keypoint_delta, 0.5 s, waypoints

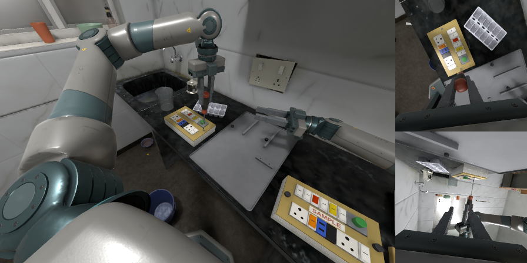R 265 351 462, -92 0 39, -39 0 -92, 46. L 32 311 499, 0 100 0, 88 0 47, 29. Base. Camera 1387, 0 71 70, 100 0 0

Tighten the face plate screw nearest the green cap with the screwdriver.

R500500500501500504498500496 L497500500454500515549500484 B500500500
